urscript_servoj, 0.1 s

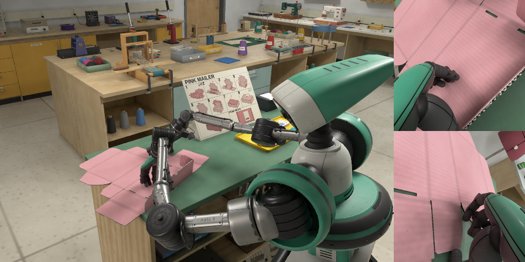R joints 81 17 -51 40 74 -56 -53, 753 -137 -2, 26 -7 -96, 53 85 8, 29, tips 14 16 107, 16 77 107, 6 44 74, -10 40 66, -22 39 59. L joints 75 24 -55 89 51 -96 39, 566 65 33, -29 5 -95, -94 18 30, 96, tips 15 10 123, 21 -104 125, 4 -110 122, -12 -107 121, -28 -106 101. Torso joints 193. Base. Camera -133 835 734, 52 -74 -43, -81 -58 0
servoj([1.4206, 0.2895, -0.8952, 0.6987, 1.2895, -0.9802, -0.9221]) # right
rq_move(178) # right
set_thumb([0.014, 0.016, 0.107]) # right
set_index([0.016, 0.077, 0.107]) # right
set_middle([0.006, 0.044, 0.074]) # right
set_ring([-0.010, 0.040, 0.066]) # right
set_little([-0.022, 0.039, 0.059]) # right
servoj([1.3094, 0.4204, -0.9595, 1.5451, 0.8979, -1.6750, 0.6761]) # left
rq_move(0) # left
set_thumb([0.015, 0.010, 0.123]) # left
set_index([0.021, -0.104, 0.125]) # left
set_middle([0.004, -0.110, 0.122]) # left
set_ring([-0.012, -0.107, 0.121]) # left
set_little([-0.028, -0.106, 0.101]) # left
set_torso([0.193])
set_base([0.000, 0.000, 0.0000])

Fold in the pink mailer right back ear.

servoj([1.4234, 0.2629, -0.8965, 0.6659, 1.2900, -0.9674, -0.9298]) # right
rq_move(179) # right
set_thumb([0.017, 0.016, 0.107]) # right
set_little([-0.021, 0.039, 0.059]) # right
servoj([1.3054, 0.4059, -0.9654, 1.4945, 0.9237, -1.6883, 0.6557]) # left
rq_move(22) # left
set_thumb([0.015, 0.000, 0.125]) # left
set_index([0.021, -0.098, 0.126]) # left
set_middle([0.004, -0.103, 0.125]) # left
set_ring([-0.012, -0.103, 0.121]) # left
set_little([-0.028, -0.102, 0.103]) # left
set_torso([0.192])
set_base([0.000, 0.000, 0.0002])
